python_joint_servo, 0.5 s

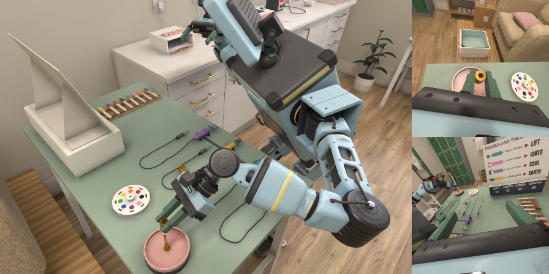R joints 7 69 93 144 -56 68 14, 303 -303 299, 73 62 -29, 64 -77 -5, 110. L joints 116 67 -72 116 -133 71 60, 625 364 116, 80 10 -59, 13 -99 1, 21. Torso joints 307. Base. Camera 667 742 685, -28 -72 -63, -93 37 0
right.servo_j([0.122, 1.204, 1.620, 2.508, -0.976, 1.195, 0.248])
right.gripper.move(0.110)
left.servo_j([2.017, 1.170, -1.251, 2.019, -2.319, 1.235, 1.039])
left.gripper.move(0.021)
torso.move(0.307)
base.move(0.000, 0.000, 0.000)

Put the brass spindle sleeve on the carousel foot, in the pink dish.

left.servo_j([1.944, 1.193, -1.264, 1.996, -2.374, 1.151, 1.046])
left.gripper.move(0.000)
